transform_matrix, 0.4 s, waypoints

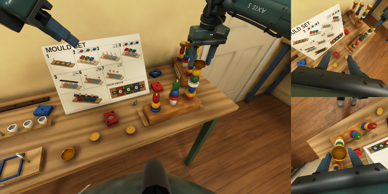R 570 -171 246, -1 -1 -100, -18 98 -1, 54. L 429 214 379, 50 -30 -81, -50 -86 1, 51. Base. Camera 111 4 504, 71 4 -70, 5 -100 0
right matrix: -0.984 -0.178 -0.006 0.570 -0.178 0.984 -0.009 -0.171 0.008 -0.008 -1.000 0.246; gripper: 0.054
left matrix: 0.706 -0.502 0.500 0.429 -0.404 -0.865 -0.298 0.214 0.582 0.008 -0.813 0.379; gripper: 0.051
base: 0.000 0.000 0.000

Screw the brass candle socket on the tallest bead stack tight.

right matrix: -0.985 -0.173 -0.006 0.570 -0.173 0.985 -0.009 -0.172 0.008 -0.008 -1.000 0.246; gripper: 0.039
base: 0.000 0.000 -0.001
